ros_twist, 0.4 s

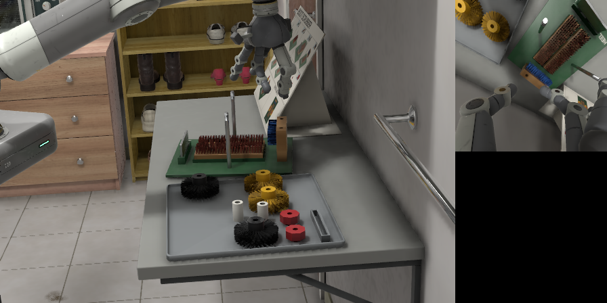R 547 499 196, 6 3 -100, -81 58 -3, 45, tips 0 -40 176, 30 124 157, 0 27 178, -30 124 157. Camera 1124 -1166 690, -37 86 -35, 93 37 -5

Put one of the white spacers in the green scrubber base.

twist: {linear: {x: 0.005, y: -0.052, z: 0.012}, angular: {x: 0.08, y: -0.06, z: -0.69}}
gripper: {position: 0.031}
thumb: {thumb_x: 0.000, thumb_y: 0.010, thumb_z: 0.000}
index: {index_x: 0.000, index_y: 0.001, index_z: 0.001}
middle: {middle_x: 0.000, middle_y: 0.001, middle_z: 0.002}
ring: {ring_x: 0.000, ring_y: 0.002, ring_z: 0.000}
